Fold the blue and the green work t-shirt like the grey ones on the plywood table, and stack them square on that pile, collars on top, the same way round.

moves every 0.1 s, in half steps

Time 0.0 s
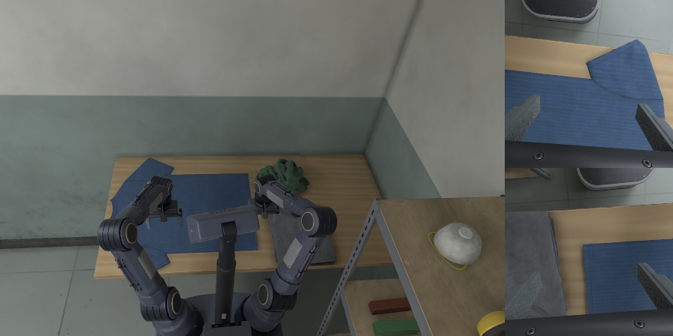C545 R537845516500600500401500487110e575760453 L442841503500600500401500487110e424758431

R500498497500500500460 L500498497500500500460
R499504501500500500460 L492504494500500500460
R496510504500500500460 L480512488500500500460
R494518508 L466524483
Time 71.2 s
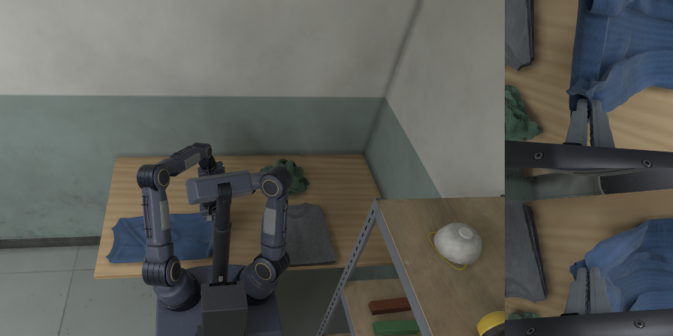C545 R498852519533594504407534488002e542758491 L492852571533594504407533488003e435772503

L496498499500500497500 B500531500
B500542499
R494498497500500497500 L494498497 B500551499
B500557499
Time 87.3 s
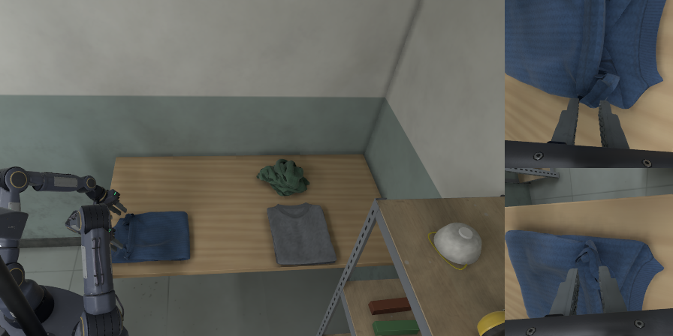C545 R391885505552585507416553489022e397779460 L385885554552585507416553489022e311787504

R541490505495500535500 L544490491495500535500
R542494506494500534500 L543492492497500534500
R541498505495500532500 L544498494497500534500
R540506503497500534500 L541506496497500534500
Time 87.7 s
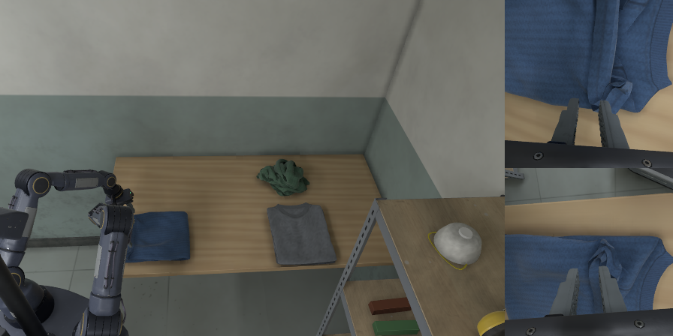C545 R400884507529596504405530488022e416776456 L394884553529596504405529488022e333786500

R538512502495500532500 L538514496495500532500
R537518503497500528500 L537518498495500530500
R532520505498500527500 L534522498498500527500
R524520502498500521500 L525520498498500521500
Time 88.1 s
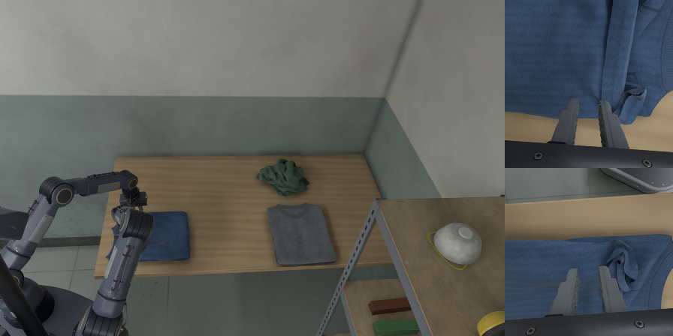C545 R408887508507600501401507487022e432778454 L402888553507600501401507487022e350795499

R518514499498500516500 L518514499498500516500
R508508500
hold
hold
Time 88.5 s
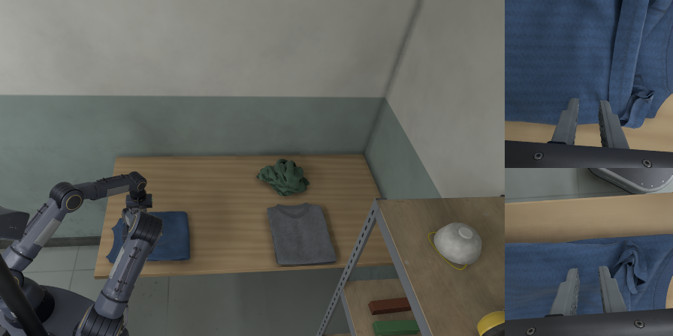C545 R410890508500600500401500487022e437780454 L405890553500600500401500487022e356800499

L499500499
hold
hold
hold
R497500497 L497500497
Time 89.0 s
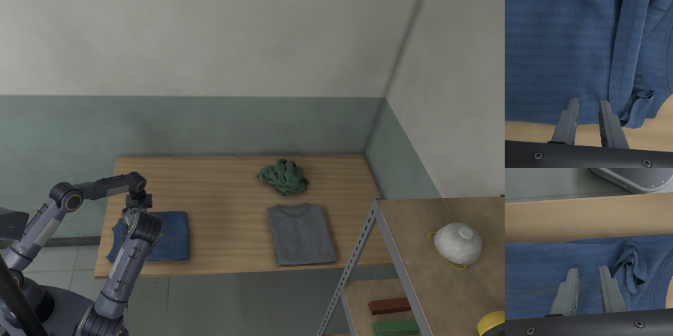C545 R410890508501600500401501487022e437780454 L405890553500600500401500487022e356800499

hold
hold
R497506500499500504485 L499506499500500506485
R496516501498500510500 L497516497498500510500
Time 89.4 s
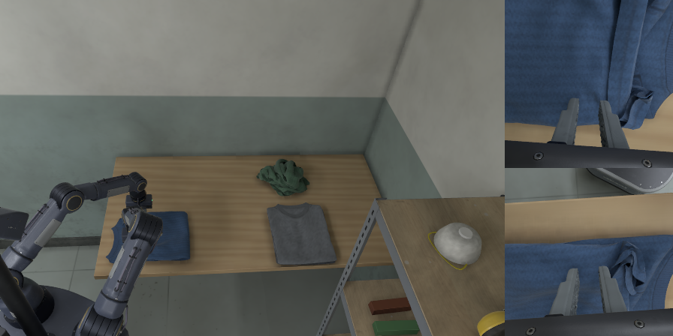C545 R410891508499600500401498487019e437781454 L404891552497600500401497487021e356801499

R494526500498500516500 L497526497498500516500
R490532498497500520500 L493530496498500518500
R482534498497502523500 L489532494497500520500
R470532498498502521500 L480530494497500520500
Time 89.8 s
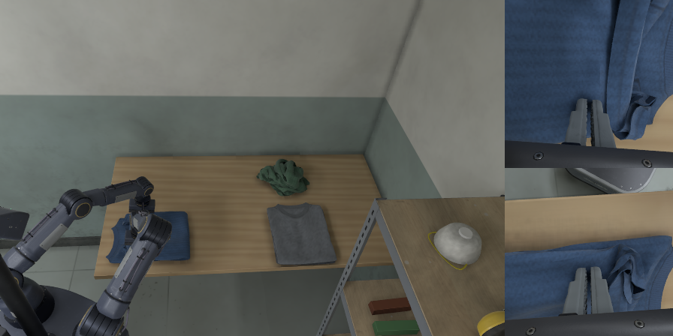C545 R407898508484599498402484488004e443787457 L403898552484599498402484487005e362809499

R462522495498500516500 L468520492498500516500
R453510492500500511500 L456510492500500511497
R453502492500500508500 L452500494501500507500
R453500492 L451500492499500504500
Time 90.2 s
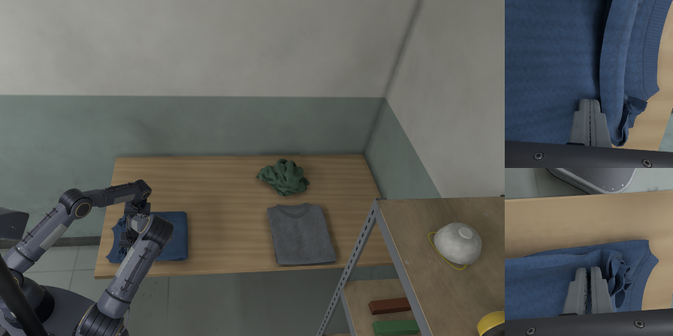C545 R398900507476597497404476488004e444791459 L394900551477597498404476487000e362809499

R455500494 L453500492500500503507
R453500492 L451500492
R453502492 L453500492
R453502492 L455500494499500499500
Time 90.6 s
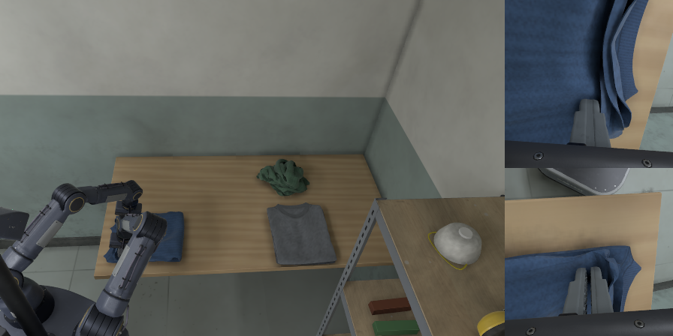C545 R388901506476597497404476488004e438790462 L384900549476597497404476487004e358802499

R455502494 L458502494500500497500
R453500492500500497500e469502514 L456500492501500496500
R456498492500500492500e462496512 L459498492502500493500
R463494494503500489500 L463492494500500489500
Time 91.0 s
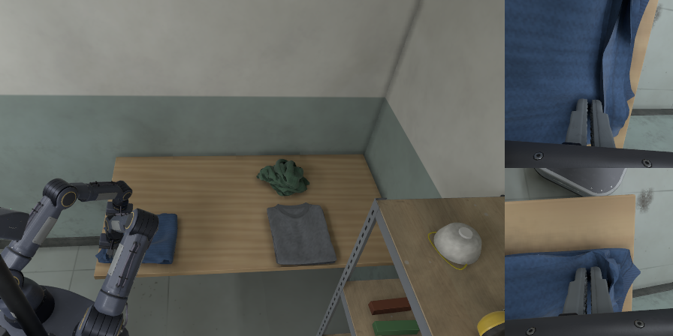C545 R380901505479598497403479488004e431790464 L377901548479598498403479487004e351796499

R476478495503500486500 L473478498500500486500
R487464496502500484500 L486464500502500484500
R496458496500500486500 L494460500503500486500
R499460496502500487500 L497462500502500487500
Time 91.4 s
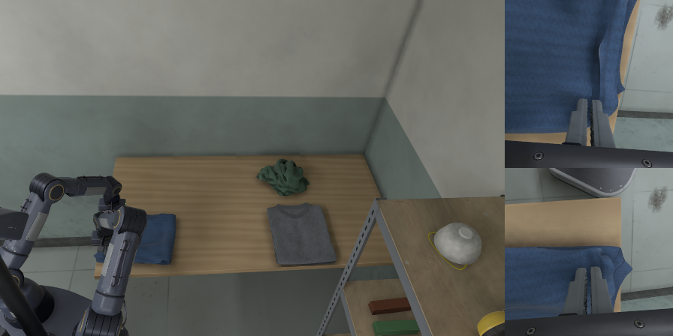C545 R377894504491600498401490488004e423784462 L373894549491600499401491487004e343788498

R500468497502500490500 L500468500502500490500
R500478497502500493500 L500476500502500493500
R501486499 L500486500
R499494499
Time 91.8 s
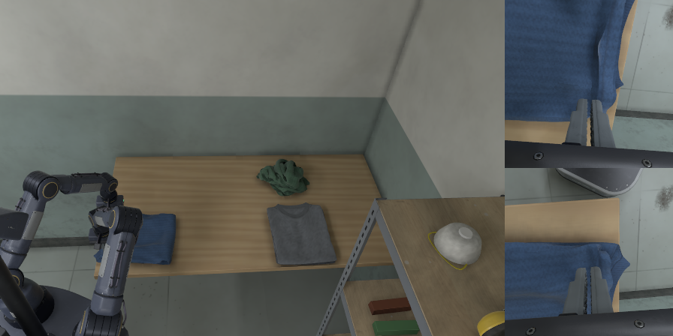C545 R377890504495600499401495488004e420780460 L372890549495600500401495487004e339785497

hold
L500498497
L500498497
hold
hold
L500498497
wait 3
R514494503499506499540 L496496499500500497540
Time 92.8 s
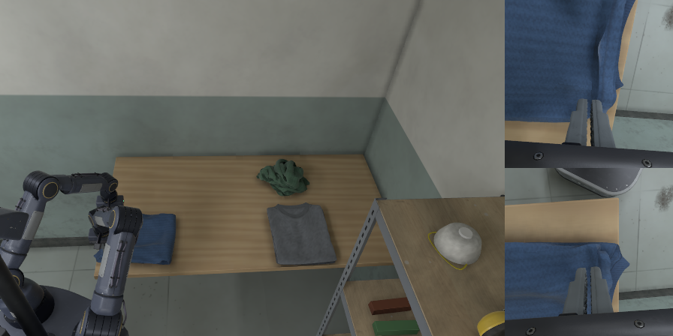C545 R377890504495600499401495488004e420780460 L373890549495600500401495487004e339784497

R531488509500514497540 L490494498500500494540
R546482513500522497540 L483492497502500493540
R555478516500526497540 L480492497502502490540e465490504
R565476521500530497540 L476492495500500489540e456488504
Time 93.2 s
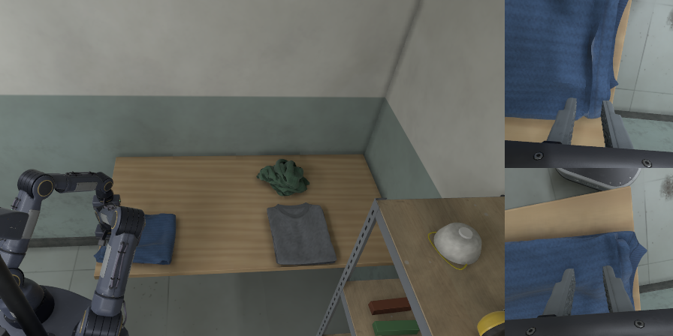C545 R385886507496600500400497502038e423779457 L370889548500600500401500488035e334782497

R572478522500536497540 L472492497502500487540
R570478524500536497540 L472490497502500487540
R569482522500534497540 L472490497502500487500
R568484524500536497528 L472492497502500487500
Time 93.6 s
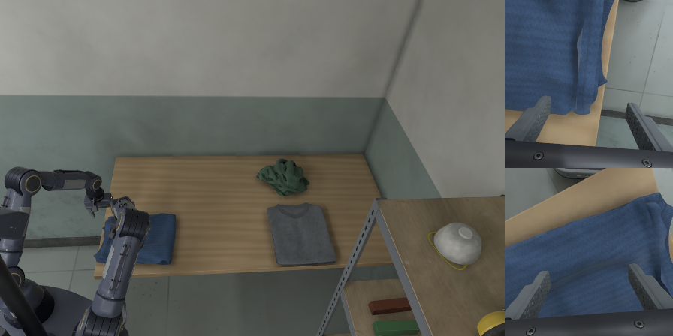C545 R399882512498600500403498525089e428777454 L364887548508600501401509487086e324779496

R568486521500536497500 L470494495502500487500
R563490519500534497500 L469494497500500486500
R565492521500536497500 L469496497502500484500
R561494519499536499500 L470498495503500486500
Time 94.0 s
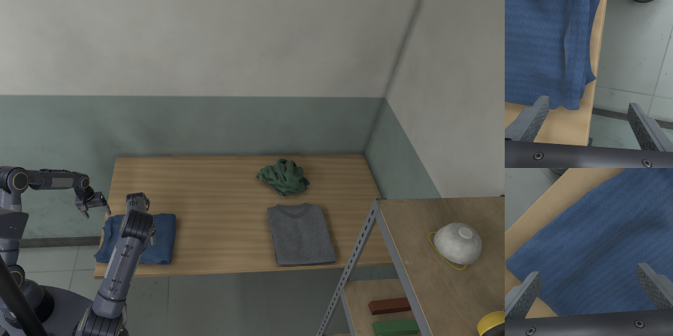C545 R415880517500600500415500552109e431778454 L357886548520598502403520488090e314777496

R562496521500536500500 L470496495503500486500
R559500518501534499500 L473496495502500487500
R555502516501534499500 L475498497502500487500
R556502518500536500500 L475500494500500489500
